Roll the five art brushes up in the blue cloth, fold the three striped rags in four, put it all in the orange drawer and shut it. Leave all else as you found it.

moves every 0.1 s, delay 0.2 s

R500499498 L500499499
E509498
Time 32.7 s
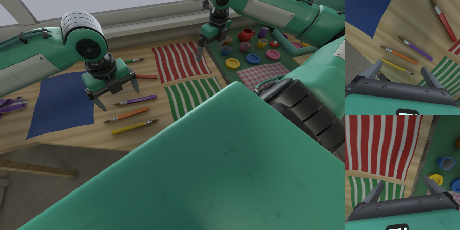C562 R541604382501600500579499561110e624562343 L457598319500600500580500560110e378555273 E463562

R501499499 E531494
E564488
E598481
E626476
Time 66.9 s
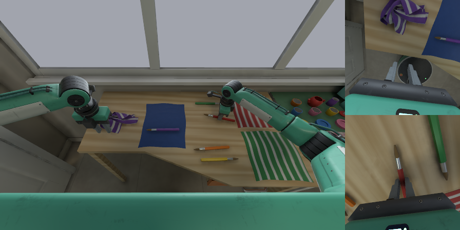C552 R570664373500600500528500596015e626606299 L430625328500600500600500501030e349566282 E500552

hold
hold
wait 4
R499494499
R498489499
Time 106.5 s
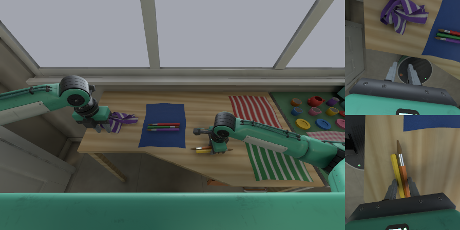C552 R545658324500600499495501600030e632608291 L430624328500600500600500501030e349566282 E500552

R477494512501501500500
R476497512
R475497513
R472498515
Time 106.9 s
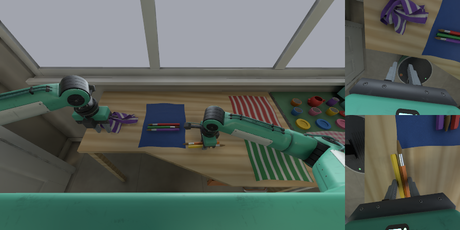C552 R535656329500600500496500600030e623611298 L430624328500600500600500501030e350566282 E500552

R470498517500501500500
R468498518
R466498519
R465498520501501500500
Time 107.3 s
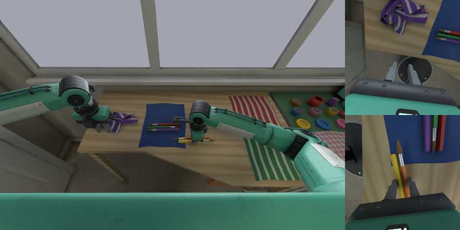C552 R524656335500600499496501600030e611613307 L430624328500600500600500501030e350566282 E500552

R465498521
R466498520
R467498519
R469498518
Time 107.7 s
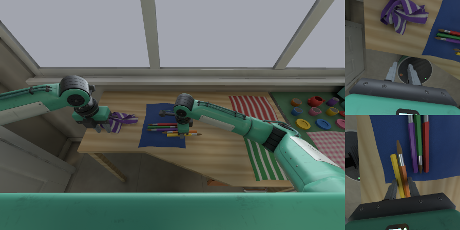C552 R507656345500600500497500600030e596614314 L430624328500600500600500501030e350566282 E500552

R472498517501501500500
R475498515
R478498512
R483499509
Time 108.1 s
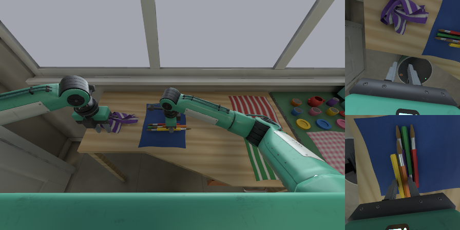C552 R497656351500600500498500600030e583612319 L430624328500600500600500501030e350566282 E500552

R488499507
R493500505
R495500503
R496501502
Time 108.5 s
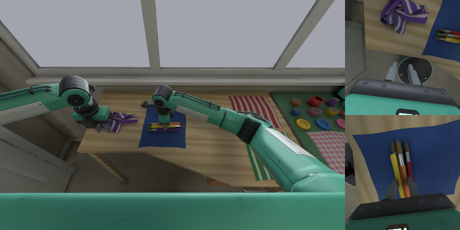C552 R491656355500600500498500600030e576611321 L430624328500600500600500501030e350566282 E500552

R496502502
R497503502
R498504501
R499504500
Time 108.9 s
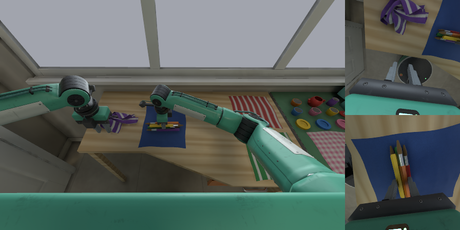C552 R489657356500600500498500600030e574611322 L430624328500600500600500501030e350566282 E500552

R500503499
R500502499
R501502499
R501501500
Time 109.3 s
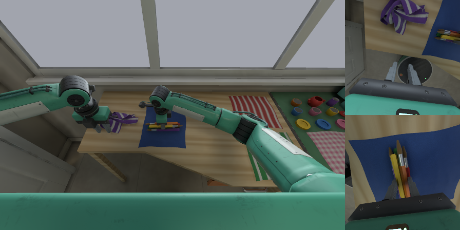C552 R488659356500600500498500600030e574612321 L430624328500600500600500501030e350566282 E500552

R501501500
hold
R501500499
R501500499
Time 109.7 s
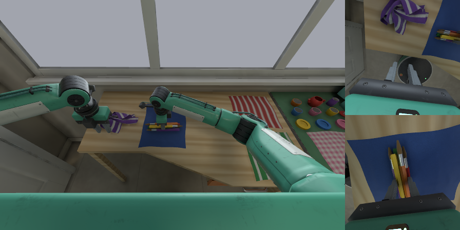C552 R489660356500600500498500600030e574612321 L430624328500600500600500501030e350566282 E500552

hold
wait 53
R501500499
hold
hold
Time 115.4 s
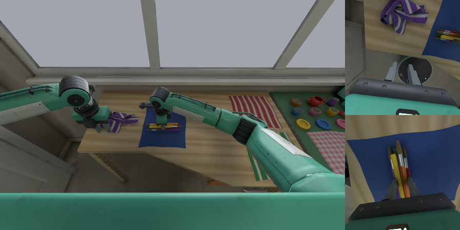C552 R489660356500600500498500600030e574612321 L430624328500600500600500501030e350566282 E500552

hold
R500499499500500501510
R500499499500500501503
R501499499
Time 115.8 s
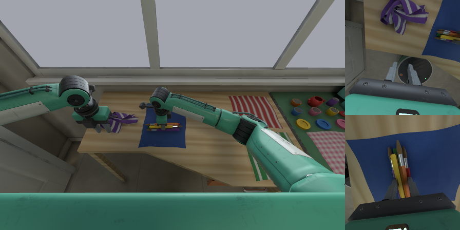C552 R488660356499600500498500600039e574612321 L430624328500600500600500501030e350566282 E500552

hold
R501499499500500500503
hold
R501499499500500500504
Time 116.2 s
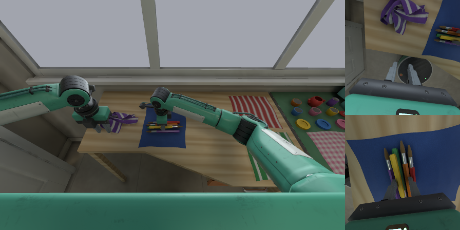C552 R489660356499600500498500600036e574613321 L430624328500600500600500501030e350566282 E500552

hold
hold
hold
hold
